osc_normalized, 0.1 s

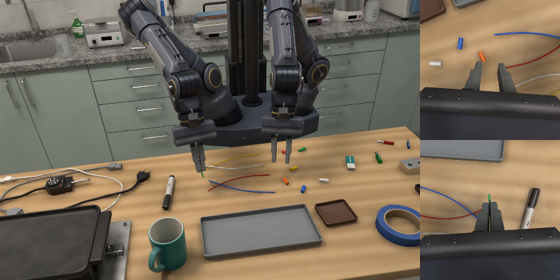R 496 -256 917, 36 7 -93, 16 -99 -1, 3. L 468 -24 891, 33 -11 -94, -38 -92 -3, 26. Camera 1241 -273 1486, -84 5 -55, 11 99 -7

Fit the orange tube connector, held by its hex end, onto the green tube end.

[-0.009, 0.025, -0.008, 0.001, -0.018, 0.110, 0.99, -0.012, 0.010, -0.007, -0.020, -0.026, 0.137, 0.52]
